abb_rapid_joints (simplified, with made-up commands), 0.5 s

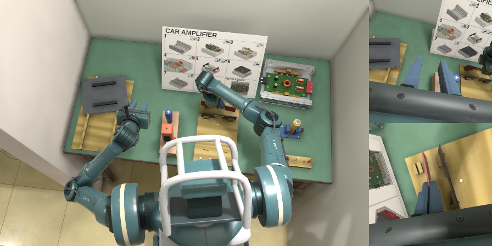R joints 62 14 -74 61 -127 106 153, 514 -171 67, -17 -37 -91, -94 34 3, 1. L joints 29 39 -26 139 -152 88 36, 462 163 293, 78 -22 -58, -27 -96 1, 30. Torso joints 466. Base. Camera -103 48 1539, 35 -3 -93, -13 -99 -2
T_ROB_R: MoveAbsJ [62.1,14.4,-74.0,60.7,-126.7,106.1,152.9], v10, fine, tool0;
T_ROB_R: g_MoveTo 1.0;
T_ROB_L: MoveAbsJ [29.0,38.5,-26.3,139.0,-151.8,88.3,36.2], v10, fine, tool0;
T_ROB_L: g_MoveTo 29.6;
Set_torso [465.6];
Set_base [0.0,0.0,0.0];

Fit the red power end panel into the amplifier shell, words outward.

T_ROB_R: MoveAbsJ [64.9,26.2,-75.6,72.9,-127.1,105.1,139.4], v200, fine, tool0;
T_ROB_R: g_MoveTo 0.0;
